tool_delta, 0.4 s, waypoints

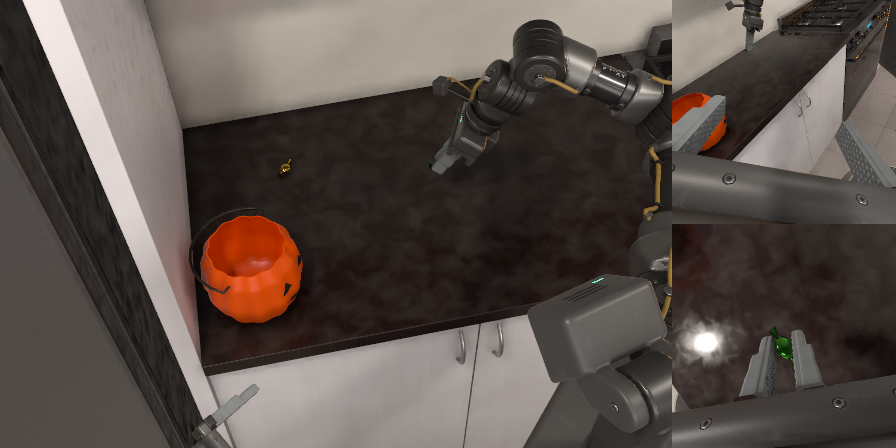R 119 1021 982, -46 88 12, 27 1 96, 17. L -124 889 418, 57 29 76, 64 42 -64, 110. Camera 1160, -5 77 64, 100 7 0

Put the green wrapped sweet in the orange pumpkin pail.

R614392527496499507497 L500500499
